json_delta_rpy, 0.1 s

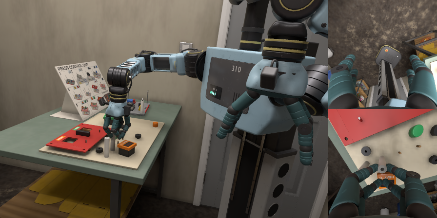R 383 -253 880, 0 0 -100, -85 -53 0, 11, tips 19 -14 130, 19 14 130, -19 7 128, -19 -7 128. L 301 300 1091, 0 0 -100, 48 -88 0, 112, tips 19 66 131, 19 -66 131, -19 -66 131, -19 66 131. Base. Camera 631 542 1237, -46 -84 -28, -88 46 9

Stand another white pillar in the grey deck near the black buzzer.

{"right": {"position": {"x": 0.4, "y": -0.1, "z": 4.7}, "grip": 0.00, "thumb": {"thumb_x": 0.0, "thumb_y": 1.2, "thumb_z": -1.1}, "index": {"index_x": 0.0, "index_y": -1.6, "index_z": -1.4}, "middle": {"middle_x": 0.0, "middle_y": -1.1, "middle_z": -0.7}, "ring": {"ring_x": 0.0, "ring_y": 1.2, "ring_z": -0.7}}}
